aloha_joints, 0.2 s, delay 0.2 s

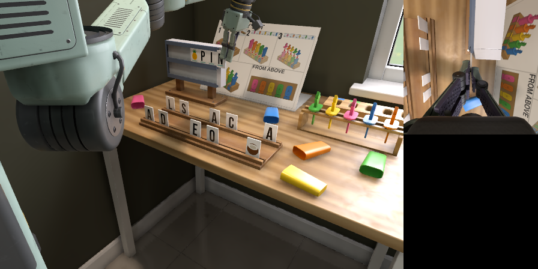R joints -48 109 96 52 86 102 73, 821 298 193, -7 25 -97, 97 25 -1, 2. Torso joints 604. Camera 123 -398 426, 56 68 -48, 76 -65 -2
[-0.837, 1.897, 1.669, 0.911, 1.506, 1.781, 1.281, 0.02, 0.604]

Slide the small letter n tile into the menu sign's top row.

[-0.849, 1.896, 1.671, 0.901, 1.509, 1.777, 1.303, 0.00, 0.604]
